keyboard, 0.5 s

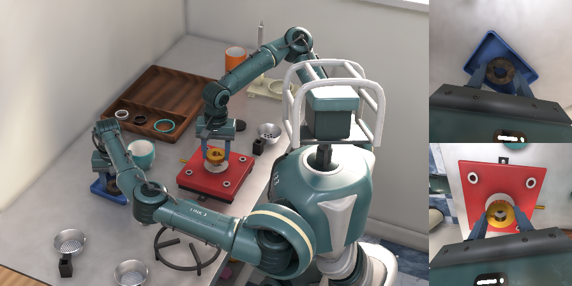R 2 1108 1332, 0 100 -2, -99 0 12, 55. L -294 1184 1281, 1 100 0, -100 1 0, 56. Base. Camera 1202, 0 62 78, 100 0 0

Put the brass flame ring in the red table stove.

R> d1 f4 e1 x6 L> r2 z15
